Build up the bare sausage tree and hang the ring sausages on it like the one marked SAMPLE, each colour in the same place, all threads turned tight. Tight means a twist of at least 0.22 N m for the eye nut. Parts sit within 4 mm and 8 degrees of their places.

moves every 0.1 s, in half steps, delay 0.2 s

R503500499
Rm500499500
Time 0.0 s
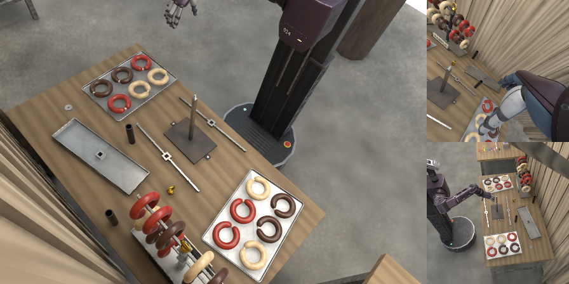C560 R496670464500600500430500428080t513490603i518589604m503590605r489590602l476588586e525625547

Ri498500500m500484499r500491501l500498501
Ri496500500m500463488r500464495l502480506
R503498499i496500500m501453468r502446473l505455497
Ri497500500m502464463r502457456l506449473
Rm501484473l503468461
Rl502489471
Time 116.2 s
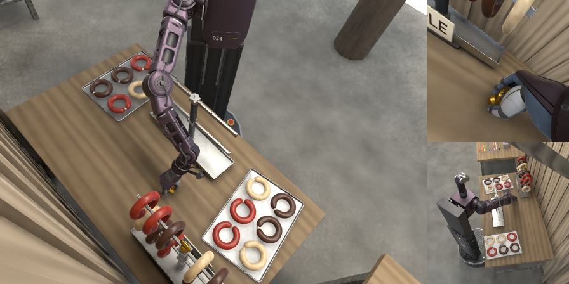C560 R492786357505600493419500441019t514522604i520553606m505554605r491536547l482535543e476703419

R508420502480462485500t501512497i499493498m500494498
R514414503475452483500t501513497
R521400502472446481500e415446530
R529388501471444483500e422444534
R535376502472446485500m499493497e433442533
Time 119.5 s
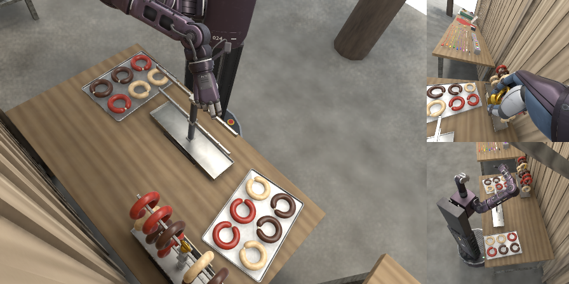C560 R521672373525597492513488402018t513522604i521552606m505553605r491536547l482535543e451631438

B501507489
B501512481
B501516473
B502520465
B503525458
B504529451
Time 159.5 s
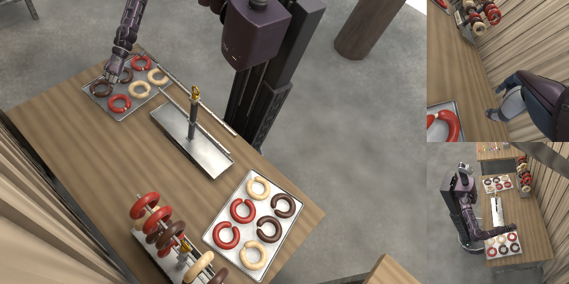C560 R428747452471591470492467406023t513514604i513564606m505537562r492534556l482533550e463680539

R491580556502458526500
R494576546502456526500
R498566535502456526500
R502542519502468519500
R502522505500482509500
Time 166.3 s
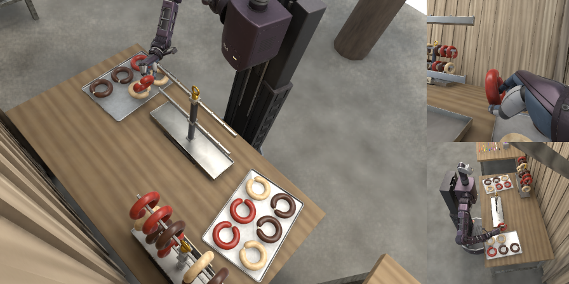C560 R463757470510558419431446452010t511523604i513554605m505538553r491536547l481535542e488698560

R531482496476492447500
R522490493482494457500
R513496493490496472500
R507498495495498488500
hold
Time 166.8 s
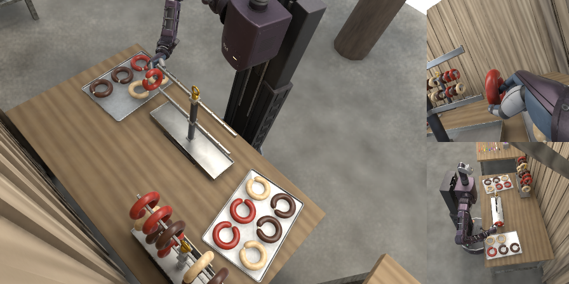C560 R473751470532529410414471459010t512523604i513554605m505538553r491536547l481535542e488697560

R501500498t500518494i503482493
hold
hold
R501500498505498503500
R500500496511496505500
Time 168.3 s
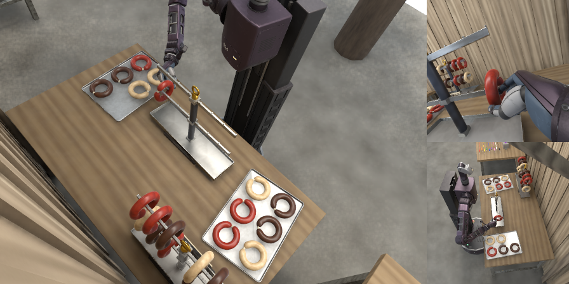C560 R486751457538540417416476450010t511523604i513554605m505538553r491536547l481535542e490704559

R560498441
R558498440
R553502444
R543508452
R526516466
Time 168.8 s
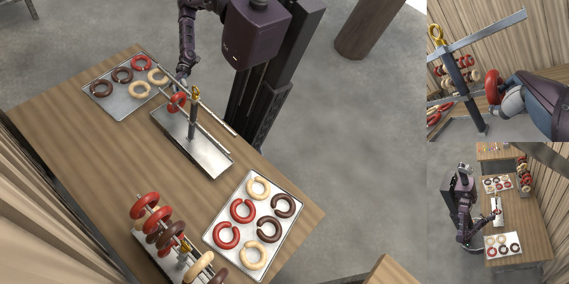C560 R500751443538540417416477451010t511523604i513554605m505538553r491536547l481535542e499719553

R511524479
R503522490
R498518495t501514496i502486495
R499510497t500505499i501495499
Rt500499500i500501500
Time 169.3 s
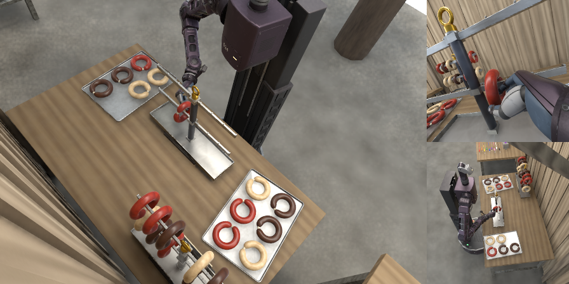C560 R505755436538540417416476451010t511523604i513554605m505538553r491536547l481535542e502727547

Rt500497500i500503500
Rt500495500i500505500
Rt501493500i500508500m500499504r500500503l501498502
Rt501496500i500506500m500499506r500499503l501498505
Rm500499506r500498506l500499503
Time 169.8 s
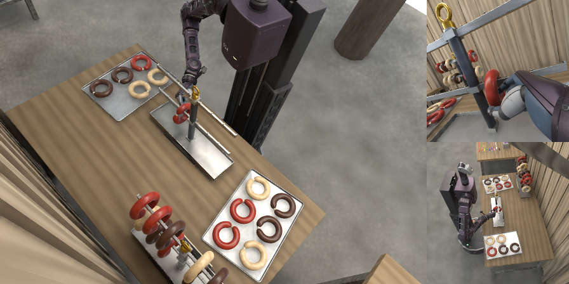C560 R505757436538540417416476450015t511519604i513557605m505538553r491536547l481535542e503727547

Rm500500505r500500504l500500505
Rr500500503
Rm500500502r500500502
hold
Rt501500500m500500501r500500501l500500501
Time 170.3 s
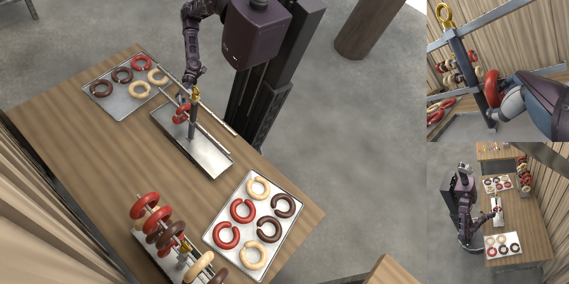C560 R505757436538540417416476450022t512515604i513563605m505536561r492535553l482533548e503727547

Rr500500501
hold
hold
R499500497
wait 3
R498500499
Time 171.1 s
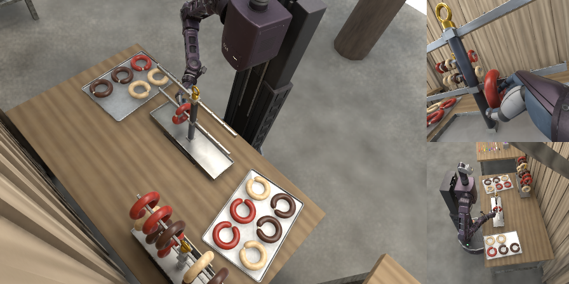C560 R505757436538540417416476450022t513515604i513563605m505536562r492534555l482533550e503727547

R496500503
R486500513
R480500526
R482502545
R489502560
R502500575502500501500
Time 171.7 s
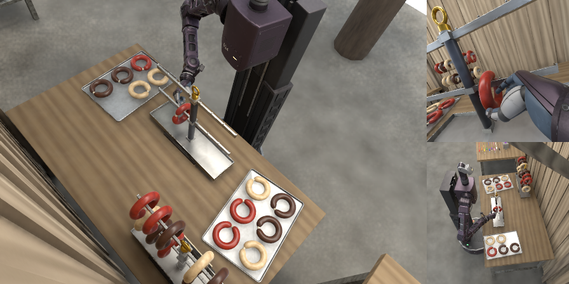C560 R502757439538540417416476450022t513515604i513563605m505536562r492534555l482533550e503726549

R504500588505502503500t500499500i500501500
R489504596518508505500
R460508599529514508500
R426512588535520511500
R399518574536522514500
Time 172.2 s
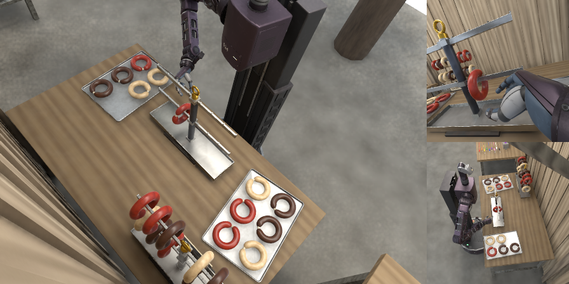C560 R500757459534547419415478452023t513515604i513564605m505536562r492534555l482533550e500710560

R380520562533522515500
R371518558531522514500
R372514556529524513500
R374512557529528513500
R377508560529532513500
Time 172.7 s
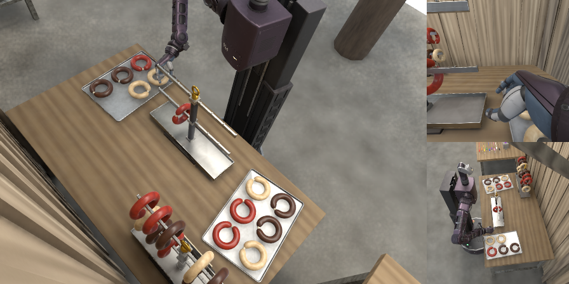C560 R474762477515570430410481461023t513514604i513564605m505536562r492534555l482533550e492692565

R379508564529536513500
R389510562531540514500
R402514560533544515500
R421526549534544513500
R443536536529542510500
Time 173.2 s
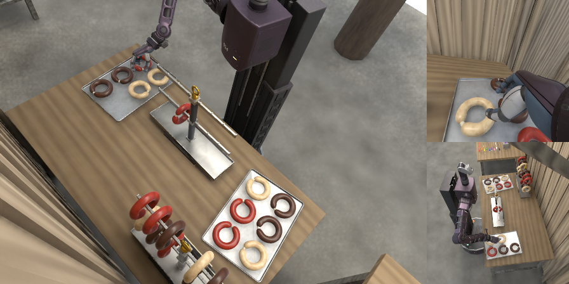C560 R445765493490585448404478482023t513514604i513564605m505536562r492534555l482533550e488686564

R469534520520530506500
R486524509512516504500
hold
R501504498502502501500
hold
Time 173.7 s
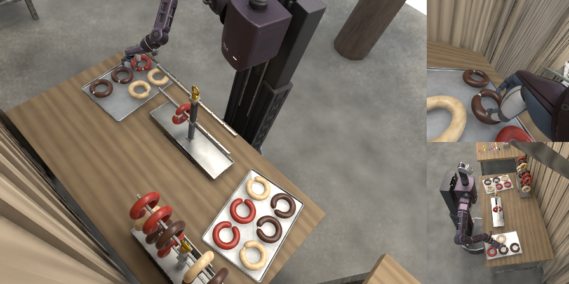C560 R434772500475591468403474502023t513514604i513564605m505536562r492534555l482533550e488694562

hold
R503506499
R502516501
R504536502
R502552501
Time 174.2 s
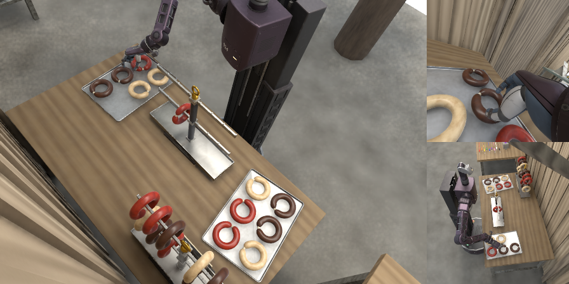C560 R435773501474591469404474502023t513514604i513564605m505536562r492534555l482533550e489695561

R503560499
R501554498
R501540498
R501524498500502500500
R501512498
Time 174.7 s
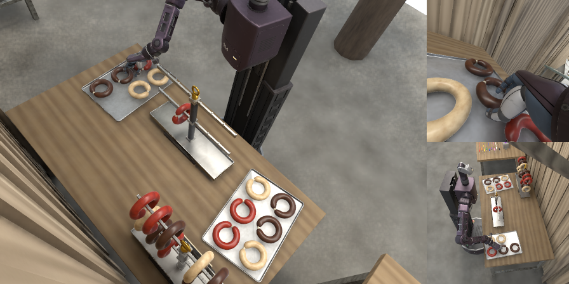C560 R435784501474591468404474502023t513514604i513564605m505536562r492534555l482533550e491705559

Rt500504500i500495500
R501506498
Rt499503501i500495500
Rt499502501i500495500
Rt499502501i499500500
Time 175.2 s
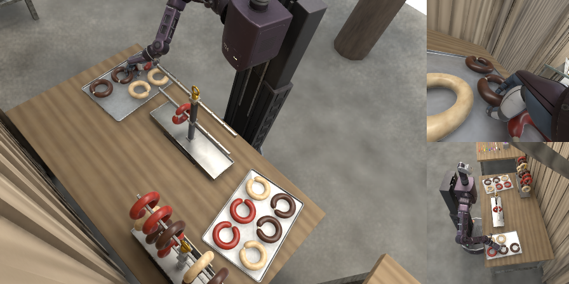C560 R435786501474591468403474503017t514519604i513561605m505536562r492534555l482533550e492707558

Rt499503500i500501500
Rt498504500
Rt498502500
Rt499506498i501491498m500500499
Rt500512496i502484496m500500497r500500498l501500498
Rt500518494i502479494
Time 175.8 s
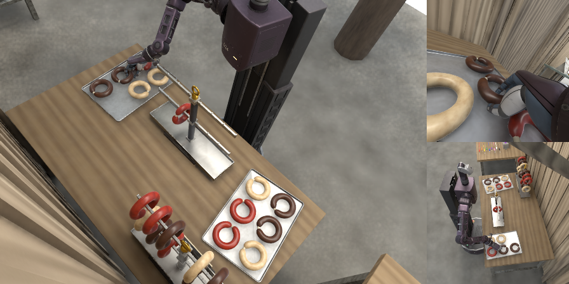C560 R435786501474591468403474503012t514523605i513561606m505536562r492534555l482533550e492707558

Ri502481494m500500497r500500498
Rm500500497r500500498l501500498
Rr500500498
Rm500500497r500500498l500500498
hold
R501498498m500500497r500500498l500500498
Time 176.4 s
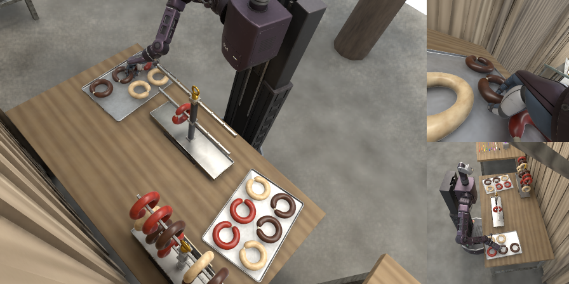C560 R435786501474591469404474503009t514525604i512557605m506537556r492534551l482533546e492707558

R501494498
R499482497t500513496i503485496r500500498l500501498
R499462497t500508498i502491498m500501499r500501498
R499444497495498497500t499506498i501493498m500501499
R500436496484496492500i501493498l500501499
R505440487471492483500t500509498i501491498r500501499
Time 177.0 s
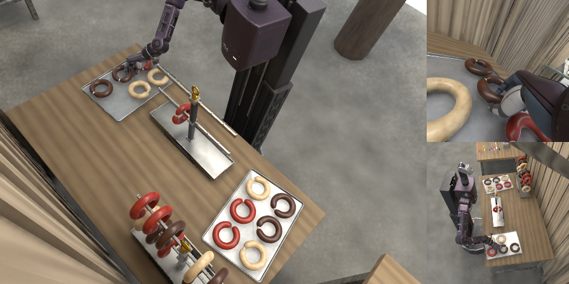C560 R435784501475591469403474503009t514525604i513557605m506537554r492534549l482534544e491705559

R507446474458490476500t501511497i502489497
R515452458449488472500t501513496i502487496
R520454443445488472500t501514496i502485496
R529456431445488472500t501516495i503483495
R534458425446486470500t501517494
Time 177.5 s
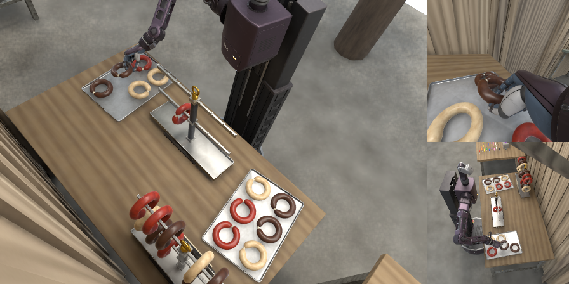C560 R437769495492581441400491501010t514525604i513557605m506538553r492536547l482535543e489692563

R541462424446486470500t501518494i503481494
R547464430445486472500
R552468443447488473500
R559470456447488473500
R562472467447486473500
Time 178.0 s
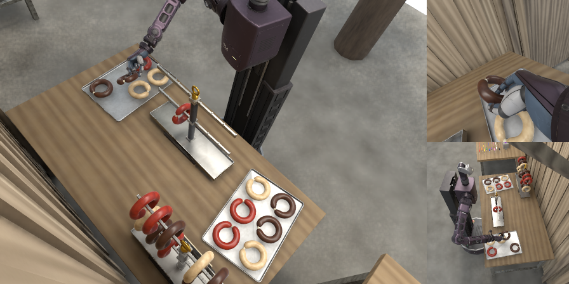C560 R447759477516546413402513489009t514525604i513557605m506538553r492536547l482535543e497702564

R566474476444486473500
R565478486444486473500
R564482493444484473500e566554455
R560488493446484474500e549544458
R553492489449484476500e539540455
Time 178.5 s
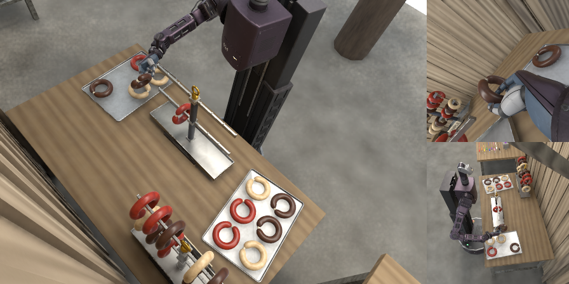C560 R462751471531499405408526470009t514525604i513556605m506538553r492536547l482535543e522726555

R542496488460488482500e533536454
R526496489476492490500e523526464
R514498491489496495500e513514480
R505500496e505506491
hold
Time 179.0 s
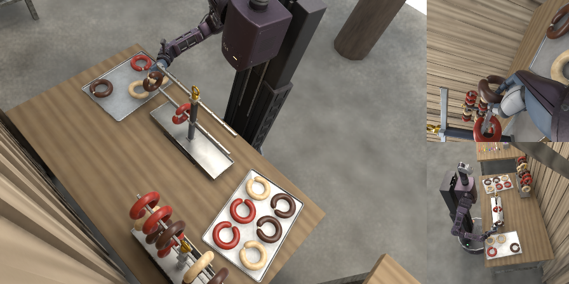C560 R473749469537464414416526452009t514525604i513556605m506538553r492536547l482535543e532735545

hold
hold
R505498496503498499500
R509498491505496498500
R522498480505496498500
R534498468504496500500
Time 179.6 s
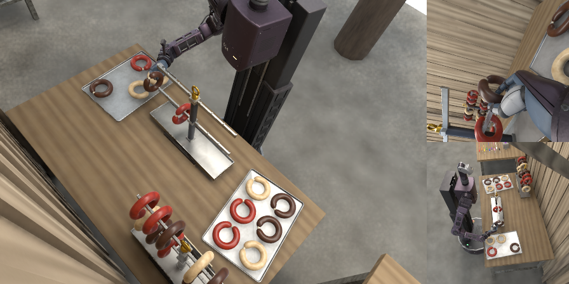C560 R473749469538464415417527452009t514525604i513556605m506538553r492536547l482535543e532735544

R547500457503498499500
R553500449
R552500446
R553500444
R552500446
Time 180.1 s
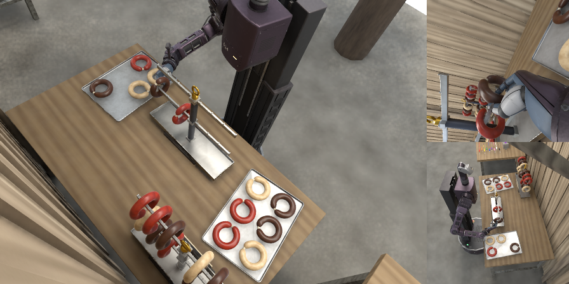C560 R482749462539466415418530451009t514525604i513556605m506538553r492536547l482535543e537735544

R552500448
R542506454
R533512463e510508485
R517520475e503508486
R506524485e498508486
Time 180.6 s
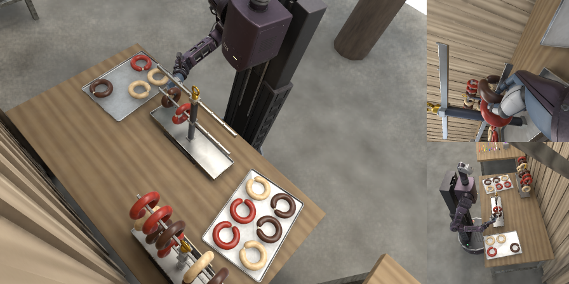C560 R494749450539466415418530451009t514525604i513556605m506538553r492536547l482535543e544737539

R497520492e498508486
R497516496t501514496i501487496e498506490
Rt500505499i500495499
R499504497t500499500i500501500
Rt500497500i501503500
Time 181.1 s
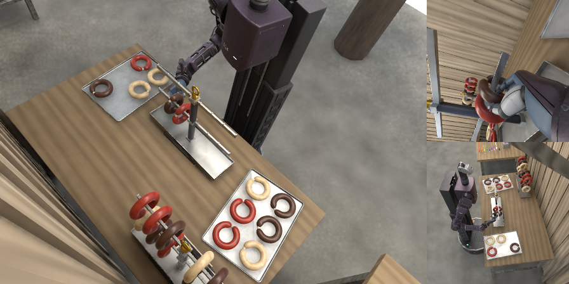C560 R495754446539466415418530450009t514525604i513556605m506538553r492536547l482535543e544739535

Rt500495500i501505500
Rt499492500i500506500m500499504r500500503l500500501
Rt499494500m500499506r500499503l500498505
Rt499496500i500501500m500499506r500500504l500499504
Rm500500505r500499504l500499502
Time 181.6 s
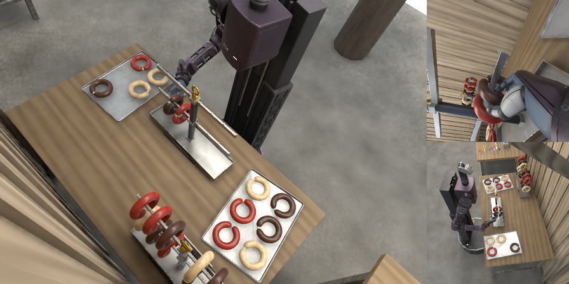C560 R495754446539466415418530450016t514521604i513561605m506538553r492536547l482535543e544739535

Ri500499500m500500504r499500503l501499502
Rl501499502
Rr500500502
Rl500500501
Rl500500501
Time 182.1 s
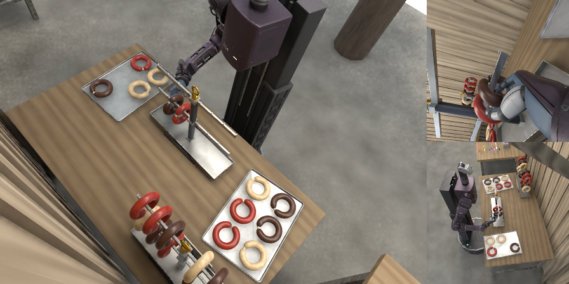C560 R495754446539466415418530450021t513515604i513563605m506536562r491535554l482533549e544739535

R500500500r500499501
R497500501
R491500509
R481500519
R480500535
R485500551
R497500568502498501500
